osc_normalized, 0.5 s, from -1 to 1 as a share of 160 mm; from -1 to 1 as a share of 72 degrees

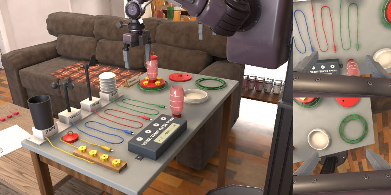R 393 -205 279, 0 0 -100, 0 -100 0, 110. L 472 198 233, 0 0 -100, 0 -100 0, 110. Base. Camera -325 987 577, 63 -66 -41, -73 -68 -4

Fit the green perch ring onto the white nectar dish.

[0.065, -0.168, -0.266, 0.000, 0.002, 0.086, -0.27, -0.001, 0.003, 0.000, 0.000, 0.000, 0.000, -1.00, 0.000, 0.000, 0.000]
